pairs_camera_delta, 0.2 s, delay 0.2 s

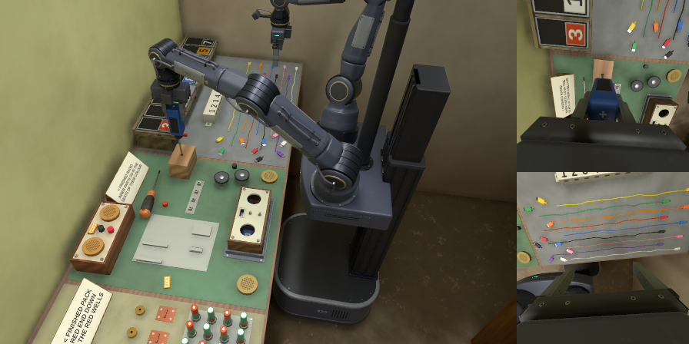R 74 -447 1532, -1 69 72, 17 -71 68, 110. L -269 -182 1302, -1 69 72, 99 13 -10, 42. Base. Camera 1890, 2 -69 -72

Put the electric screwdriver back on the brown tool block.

R: position x=+0 y=+0 z=+0 | L: position x=+0 y=+2 z=+2 grip=-10 | base forward=+0 left=+0 turn_left=+0.0
